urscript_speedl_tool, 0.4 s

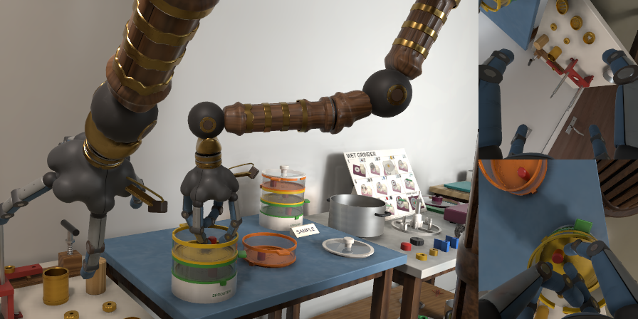R -46 359 1084, 7 98 18, -40 19 -90, 0, tips 0 34 121, 27 0 180, 0 28 179, -28 -1 179. L -265 220 773, -44 64 63, 37 77 -52, 195, tips 0 110 179, 110 0 179, 0 -110 179, -110 0 179. Base. Camera 480, 1 16 99, 100 -5 0

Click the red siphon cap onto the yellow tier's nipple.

speedl(in_tool([-0.002, -0.011, -0.035, -0.42, 0.01, 0.00]), a=5) # right
rq_move(255) # right
set_thumb([0.000, 0.000, 0.000]) # right
set_index([0.000, 0.000, 0.000]) # right
set_middle([0.000, 0.000, 0.000]) # right
set_ring([0.000, 0.000, 0.000]) # right
speedl(in_tool([0.002, -0.001, -0.001, 0.00, 0.00, 0.00]), a=5) # left
rq_move(0) # left
set_thumb([0.000, 0.000, 0.000]) # left
set_index([0.000, 0.000, 0.000]) # left
set_middle([0.000, 0.000, 0.000]) # left
set_ring([0.000, 0.000, 0.000]) # left
set_base([0.000, 0.000, 0.000])
